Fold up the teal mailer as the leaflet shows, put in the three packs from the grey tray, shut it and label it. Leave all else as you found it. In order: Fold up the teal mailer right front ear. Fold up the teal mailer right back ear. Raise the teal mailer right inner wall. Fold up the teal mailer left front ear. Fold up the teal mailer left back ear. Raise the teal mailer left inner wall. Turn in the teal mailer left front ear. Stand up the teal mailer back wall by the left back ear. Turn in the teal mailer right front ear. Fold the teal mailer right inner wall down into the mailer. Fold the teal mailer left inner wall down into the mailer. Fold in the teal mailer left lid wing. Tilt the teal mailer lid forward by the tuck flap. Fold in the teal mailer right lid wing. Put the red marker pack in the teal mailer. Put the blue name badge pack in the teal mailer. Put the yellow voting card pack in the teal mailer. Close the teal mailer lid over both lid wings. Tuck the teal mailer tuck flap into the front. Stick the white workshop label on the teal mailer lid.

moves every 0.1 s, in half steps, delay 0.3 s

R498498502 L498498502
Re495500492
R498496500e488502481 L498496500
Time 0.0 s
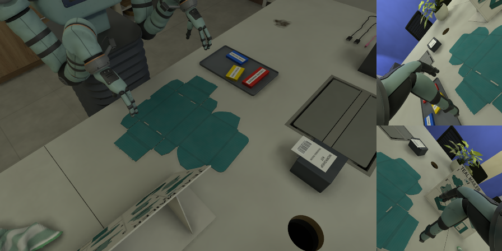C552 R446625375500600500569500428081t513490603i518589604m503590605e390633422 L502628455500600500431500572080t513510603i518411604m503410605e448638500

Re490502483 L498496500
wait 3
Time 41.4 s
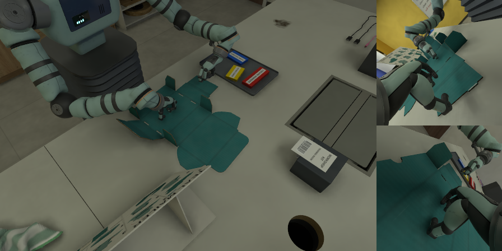C552 R472681411506600494567501575023t513514590i514563590m505537561e385648397 L512675453486597483565522573028t513489590i513433592m505463562e486645529

L495512492
L489506487
L485502483
L491498489496500502500
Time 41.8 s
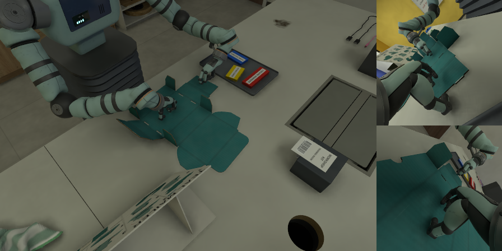C552 R472681411506600494567501575023t513514590i514563590m505537561e385648397 L512679455488598486565519573028t513489590i513433592m505463562e486645528

L495492494495500506500t500499500
L495486494493500507500t500498500
L495482494493500507500t500497500
L493476493t500496499
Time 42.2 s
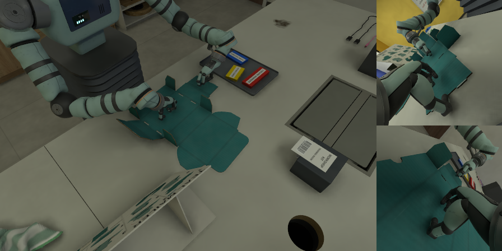C552 R472681411506600493567501575023t513514590i514563590m505537561e385648397 L510680453487598484565520573030t513491591i513433592m505463562e485646527

L493472489t500495498
L489472485500500500500t500494498
L484472481502500498500
L480474478t499493497
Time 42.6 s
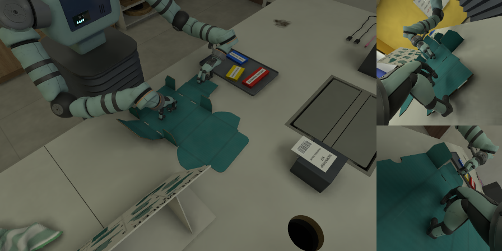C552 R472681411506600493566501575024t513513590i514563590m505537561e385648397 L510675452484597481564525573031t513492592i513433592m505463562e486645528

L482480479502502500500
L500500500500502502500t500492497
L520518520e495504506
L518516519498500504500t500497499
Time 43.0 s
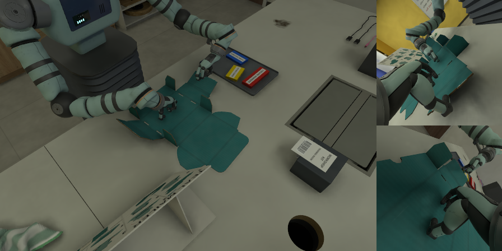C552 R472681411506600493567501575024t513513590i514563590m505537561e385648397 L508669450486597483565522573029t513490591i513433592m505463562e488643528

L507504507498500502500t500502501
Lt500504502
Lt500504502
L502504500t500503501
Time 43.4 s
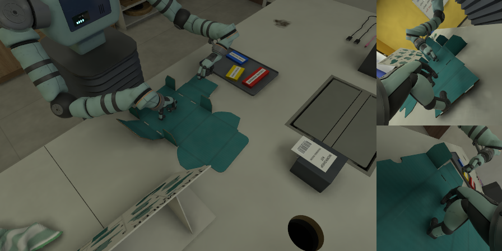C552 R472681411506600494567501575024t513514590i514564590m505537561e385648397 L510671453484597482565524573023t513484589i513433592m505463562e487644529

L504532502502500498500
L504558504
L498542498
L491512491
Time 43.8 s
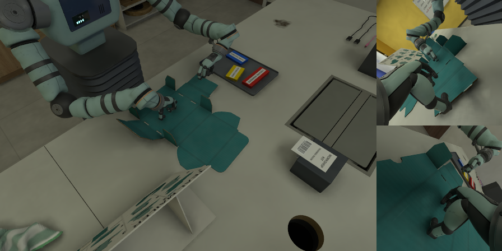C552 R472681411506600494567501575024t513514590i514564590m505537561e385648397 L510673453485597482565524572027t513488591i513433592m505463562e486645528

L493492491496500504500
L498482496491500509500
L500472496489500509500
L495468494493500507500
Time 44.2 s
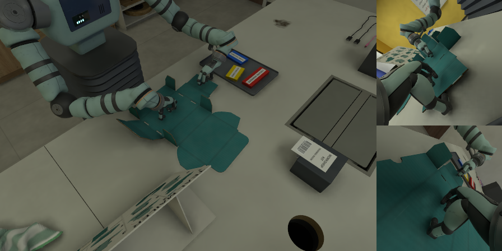C552 R472681411506600494567501575024t513514590i514564590m505537561e385648397 L510679452485597482565523573028t513489591i513433592m505463562e485646527

L491464489500500502500
L486464483504500498500
L480468476506500495500
L475470470506500495500e503498484
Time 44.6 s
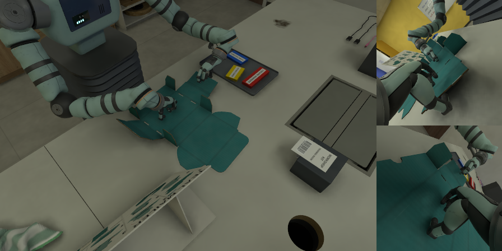C552 R472681411506600494567501575024t513514590i514564590m505537561e385648397 L509673451480595476563531571028t513489591i513433592m505463562e486645528

L473462466e502498480
L469452463498500502500
L464452457493500507500
L462458453489500511500t500499499
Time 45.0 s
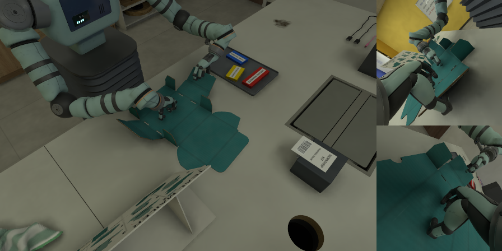C552 R472681411506600494567501575024t513514590i514564590m505537561e385648397 L504666446483597480564526572028t513489591i513433592m505463562e487644525

L460466453487500513500
L460474453485500513500
L460484453487500511500
L464490459493500507500e477514468
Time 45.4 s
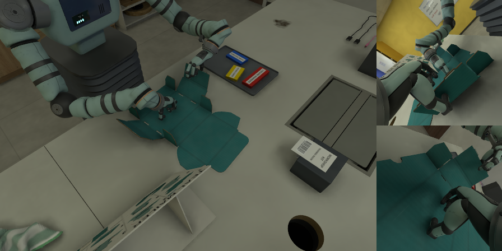C552 R472681411506600494567501575024t513514590i514564590m505537561e385648397 L496656436478594475562534570028t513489591i513433592m505463562e486644520

L480494476498500502500
L495488494504500496500
L506474503511500489500
L509462509517500486500t500501500i500503500
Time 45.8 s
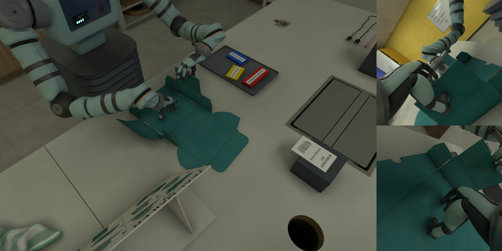C552 R472681411506600494567501575024t513514590i514564590m505537561e385648397 L487653427472591468560542568028t513489590i513433592m505463563e483647514

L505458514521500482500i501505500
L500462522522500478500i501505500
L482488544522498476500i501505500
L463516563518498476500t500497500i500502499e504502552
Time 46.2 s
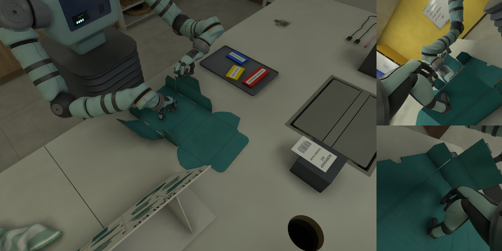C552 R472681411506600494567501575024t513514590i514564590m505537561e385648397 L488647429480595477563530571027t513488590i513435592m505463563e491640514

L454534568514500479500t501490499i501508497m500500498e487518555
L451544560513500483500t501496500i500502500m499500500
L455552542507500489500t501497500m499500500
L464554527t500499500m500500501
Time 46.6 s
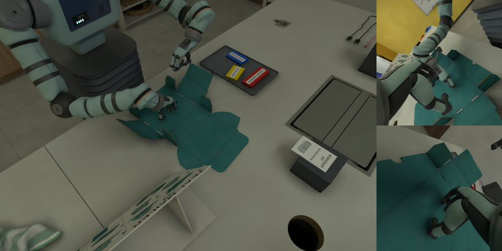C552 R472681411506600494567501575024t513514590i514564590m505537561e385648397 L483646440499600491566507575023t513487590i514440591m505463563e493638524

L475542514t500497500
L485524507t500495499i501506498m501500499
L494510503t500499500i500499500m501500500
Lm500500501
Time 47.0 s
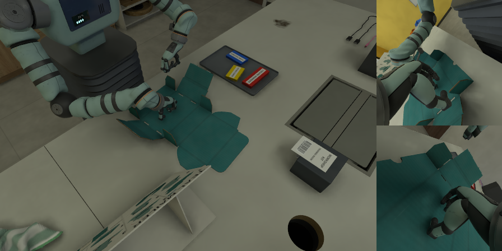C552 R472681411506600494567501575024t513514590i514564590m505537561e385648397 L474657449506600495566499575017t514482590i514442592m505463562e486644532

Lt500501501i499497501m500500501
hold
L500500500
L500508500e490510499
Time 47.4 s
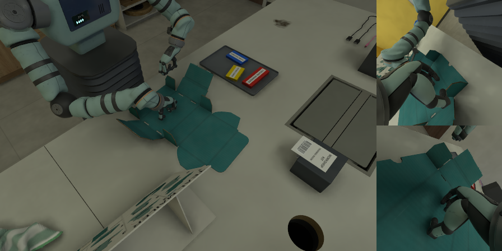C552 R472681411506600494567501575024t513514590i514564590m505537561e385648397 L473659449506600495566499575015t514480590i514442591m506463563e485645532

L502518500e482516500
L502534500
L502544500
L502536500
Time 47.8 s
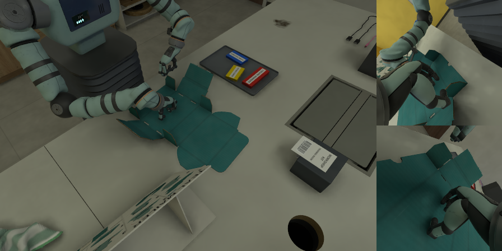C552 R472681411506600494567501575024t513514590i514564590m505537561e385648397 L473662449506600495566499575015t514480591i514441592m506463563e483647532

L500524500
L500512500
hold
hold
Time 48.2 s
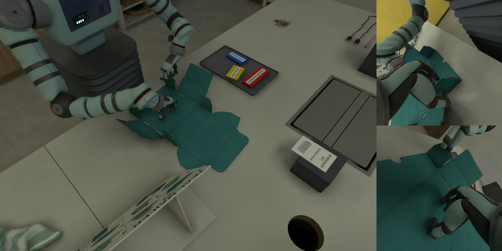C552 R472681411506600494567501575024t513514590i514564590m505537561e385648397 L473670449506600495566500575015t514480591i514441592m506463563e478650534

Lt500497500i500503500
Lt501495500i501505500
Li501505500
Li501505500
Lt500498500i500505500
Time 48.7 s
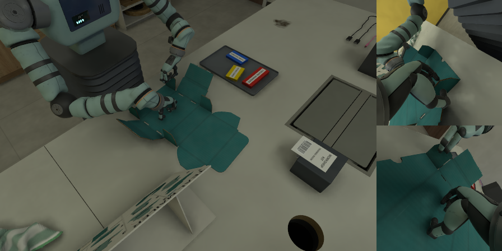C552 R472681411506600494567501575024t513514590i514564590m505537561e385648397 L473670450506600495566499575013t514479591i514443592m506463563e478651534

Lt500498500i500505500
Lt500498500i500505500
Lt500497500i501505500
Lt500497500i501505500
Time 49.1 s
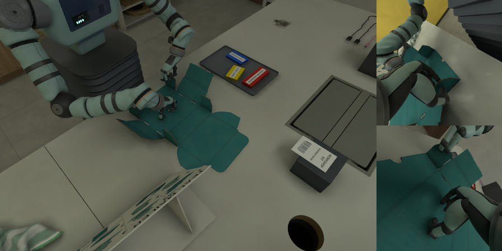C552 R472681411506600494567501575024t513514590i514564590m505537561e385648397 L473670450506600495566499575005t515474591i515450592m506463563e478651534

Lt500496500i501505500
Lt500496499
Lt500496499
Lt500497498i500503498m500500499
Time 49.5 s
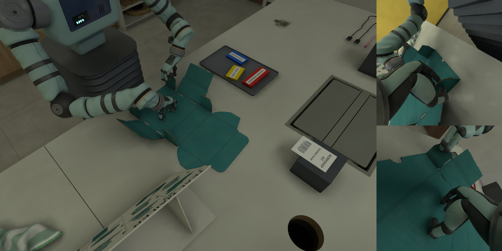C552 R472681411506600494567501575024t513514590i514564590m505537561e385648397 L473670450506600495566499575000t515471591i516456592m506463563e478651534

Lt501491495i502509494m500500497
Lt502486491i503514489
Lt503485490i504515488m500500497
L502498500t502484490i504516487m500500497
hold
L502498500m500500497
hold
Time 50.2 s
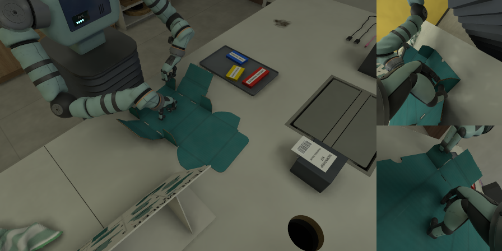C552 R472681411506600494567501575024t513514590i514564590m505537561e385648397 L473670449506600495566500575000t515469590i516457592m506463559e478651534

hold
Lm500500498
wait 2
Lt502484491m500499498
hold
L502498498
L501494488
L502490478500500498500
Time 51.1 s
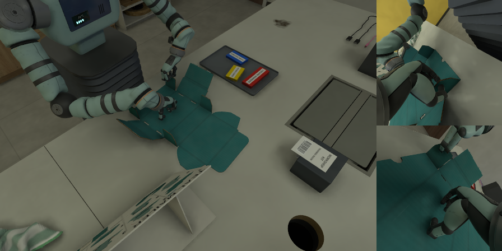C552 R472681411506600494567501575024t513514590i514564590m505537561e385648397 L473670449506600495566500575000t515469590i516457592m506463554e478651534

L510488475498500498500
L520488476498500498500e506498477
L528490475496500496500
L530494473496500496500
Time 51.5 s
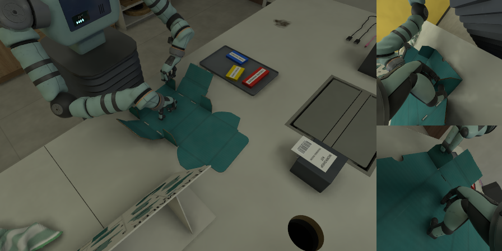C552 R472681411506600494567501575024t513514590i514564590m505537561e385648397 L473669446507600495566499575000t515468590i516457592m506462553e479650530

L532500473498500496500
L532504471498500496500
L530510473496500496500
L528516475496500496500
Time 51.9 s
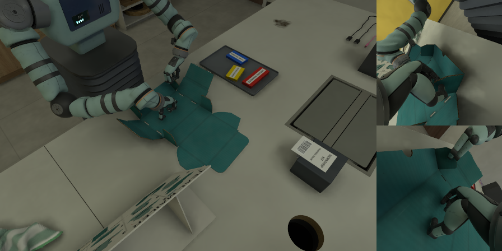C552 R472681411506600494567500575024t513514590i514564590m505537561e385648397 L478667442509599493567500575000t515469591i516457592m506462553e480649527

L526520478496500496500
L522520480496500496500e486510483
L517518485498498496500
L511516489498498496500t501487493i503512491
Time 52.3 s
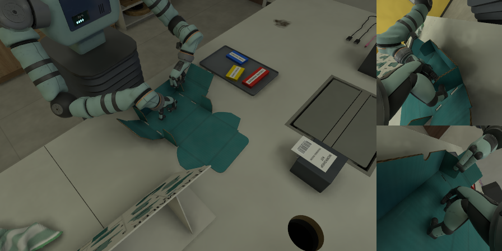C552 R472681411506600494567500574024t513514590i514564590m505537561e385648397 L484670436511599490567500574000t515469591i516458592m506462553e481649522

L507512491t500496498i501505497
Lt500501500i500499500
L500498500500500500500t500501500
L496492504t500502500i499497501
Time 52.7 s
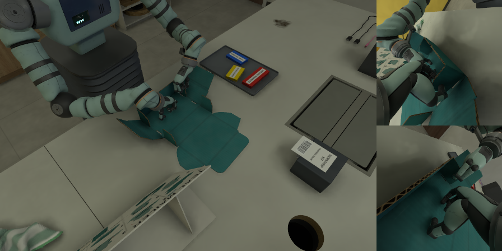C552 R472681411506600494567500574024t513514590i514564590m505537561e385648397 L487673434513598488566500575000t515469591i516458592m506462553e479651520

L493486509502500502500t500502500
L487482511502500504500t500506501i499493500m500500502
L483482514502500504500t499512499i499487499m500502504
L483486515504500504500t499512500i499487499m499501508
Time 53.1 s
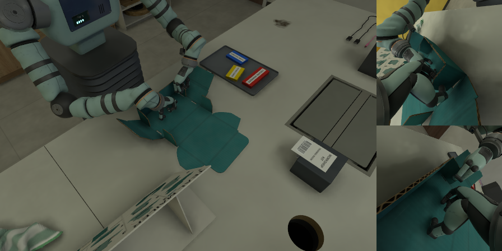C552 R472681411506600494567500575024t513514590i514564590m505537561e385648397 L487672434514598489566500575000t515471591i516456592m506462552e480650521

L487490513t499506500
L489492509t499499500m499500507
L494488505m500501508
L500480500500500502500t500497499m500500509
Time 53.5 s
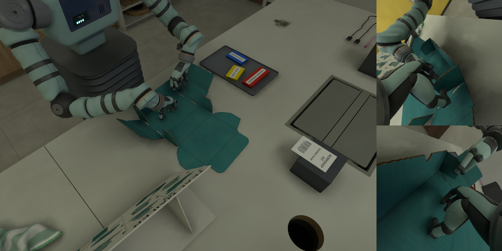C552 R472681411506600494567500575024t513514590i514564590m505537561e385648397 L483669437512599491566499575017t514483591i515443591m505464556e481649523

L507460493m500499507e519484486
L517446486m500499500e530474477
L537458469498500496500m500500498e527474466
L560478453493500493500e518480454
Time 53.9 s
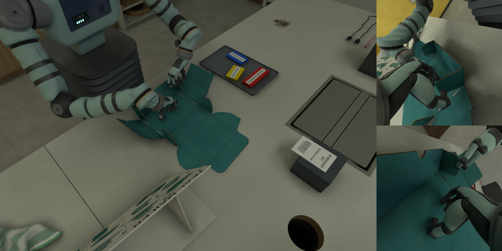C552 R472681411506600494567500575024t513514590i514564590m505537561e385648397 L482665438511599491566499575015t514480591i514441591m505464566e484647522

L569490444493500493500m500500497e512482449
L569496444493500493500e509482447
L562498448493500493500e506484451
L552498455493500493500
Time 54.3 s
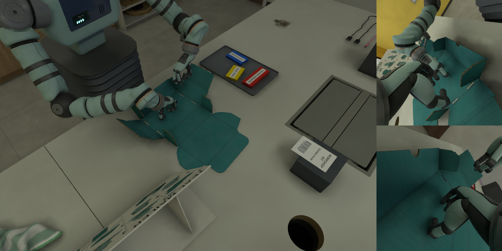C552 R472681411506600494567500574024t513514590i514564590m505537561e385648397 L492657430514598488567500575014t514479590i515441591m505464565e488642513

L539498468495500492500
L525498482
L511498491498498498500
L504500498
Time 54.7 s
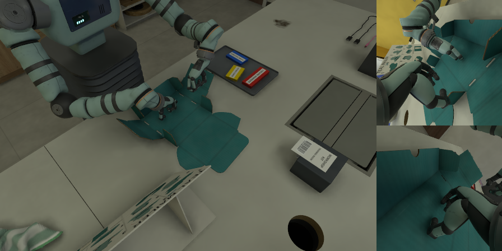C552 R472681411506600494567500575024t513514590i514564590m505537561e385648397 L504657420518597485567500574015t514479590i515441591m505463562e490639505

hold
hold
L504510498
L507522493500502500500
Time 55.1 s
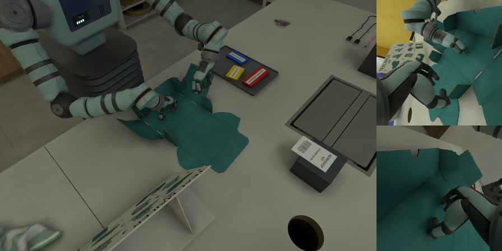C552 R472681411506600494567500575024t513514590i514564590m505537561e385648397 L507657417520597483566499575015t514479590i515441591m505463562e490638503

L509540491
L511552491
L509544493
L506530495
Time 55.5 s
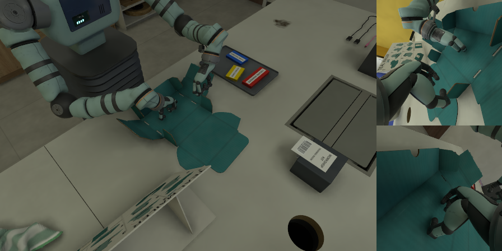C552 R472681411506600494567500575024t513514590i514564590m505537561e385648397 L508660416520597483567500574015t514479590i515441591m505463562e489638502

L502514498
hold
hold
Lt501498500i500502500
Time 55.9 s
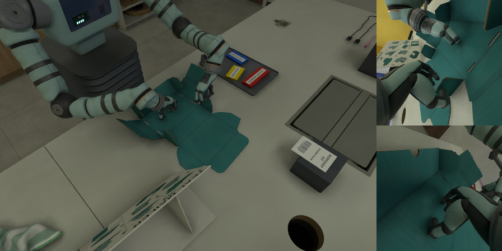C552 R472681411506600494567500575024t513514590i514564590m505537561e385648397 L509669415520597483567500574015t514479590i515441591m505463562e487640501

Lt501495500i500505500
hold
Li500505500
Li501505500
Lt500499500i501505500
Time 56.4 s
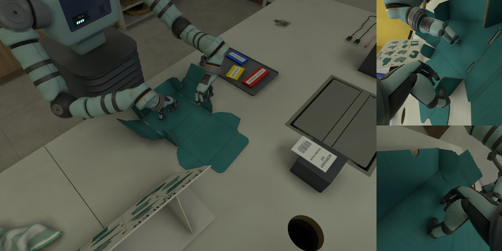C552 R472681411506600494567500575024t513514590i514564590m505537561e385648397 L509669415520597483567499574012t514478590i514443591m505463562e487640501

Lt500498500i501505500
Lt500498500i500505500
Lt500497500i500505500
Lt500497500i500505500
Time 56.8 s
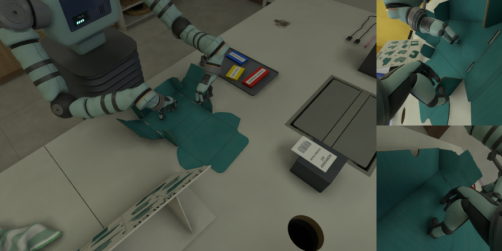C552 R472681411506600494567500575024t513514590i514564590m505537561e385648397 L509669415520597483567499574005t515474590i515449592m505463562e487640501

Lt500496500i501505500
Lt500496500
Lt500496500
Lt500498498i500503497
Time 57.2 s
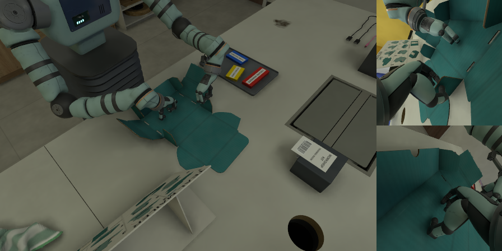C552 R472681411506600494567500575024t513514590i514564590m505537561e385648397 L509669415520597483567499574000t515471590i516455592m505464562e487640501

Lt501492495i502509494m500500498
Lt502486491i503514489m500500497
Lt502485491i503514489
Lt502484491i503515489m500500497
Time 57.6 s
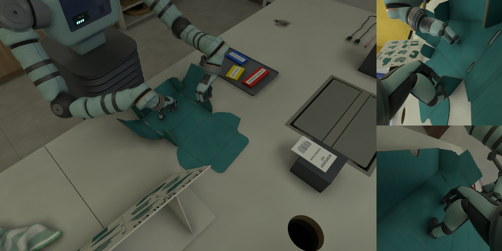C552 R472681411506600494567500575024t513514590i514564590m505537561e385648397 L509669415520597483567499574000t515469591i516457592m505463562e487640501

hold
Lt502484490m500500497
hold
hold
L500498500m500500498
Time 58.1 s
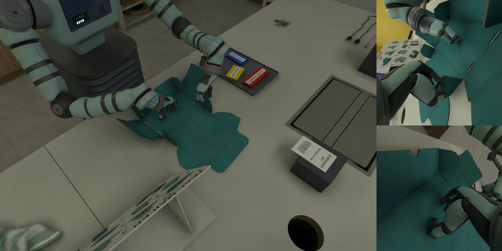C552 R472681411506600494567500575024t513514590i514564590m505537561e385648397 L509669415520597483567500574000t515468590i516457592m505463557e487640501

L492496503498500498500
L484492505495500494500
L479490512493500493500m500499498
L475492518491502493500
L472494523491502491500e477528532
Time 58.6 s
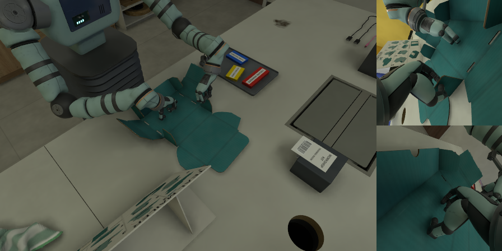C552 R472681411506600494567500575024t513514590i514564590m505537561e385648397 L508668415521596482567500574000t515468590i516457592m505463555e486641503

L470498525491500491500i503516487
L468504527491500491500
L468510527491500491500
L472516525491500491500
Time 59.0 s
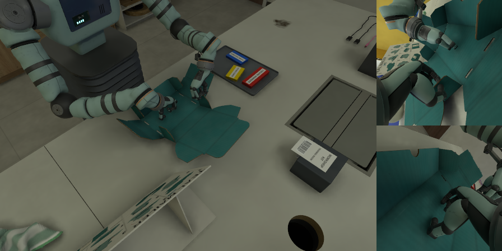C552 R472681411506600494567500575024t513514590i514564590m505537561e385648397 L504667419528593476567500574000t514468590i516457592m505462553e482647510

L474520520491502489500
L477524518491502491500
R498520498 L479526516493500493500
R498510498 L485526511495500494500
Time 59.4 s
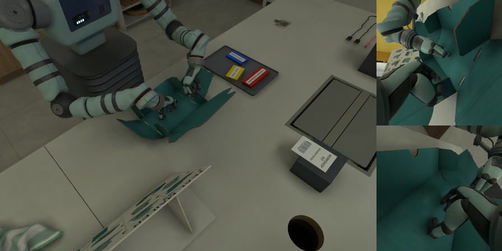C552 R472681411506600494567500575024t513514590i514564590m505537561e385648397 L499668424534589470567500575000t514468590i516457593m505462553e477651516

R498496498 L491524507495502494500
R498466498e501496494 L494518505
R494434499m500500501e503488484
R474422496t500499500m500500502
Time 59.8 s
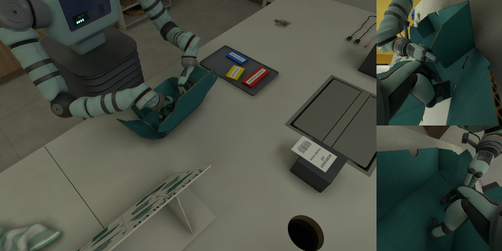C552 R472681411506600494567500575024t513514590i514565590m505537561e385648397 L494672428541584464567500575000t512469590i516458592m505462551e469656524

R449426492500502498500 Lt506483490
R429434490498502498500
R421446487498500498500
R426468478e437496473
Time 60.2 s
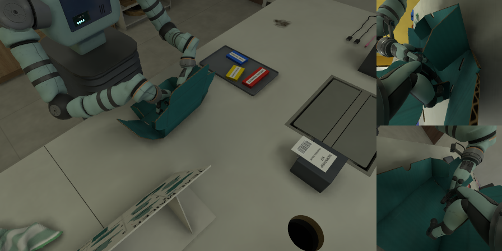C552 R469669410507600494567500575027t513512591i513567592m505537562e384646393 L494673428542583463567500574000t512469590i516458592m505462550e469656524

R435490471500500500500e440500485
R455502472
R476508480
R491506489
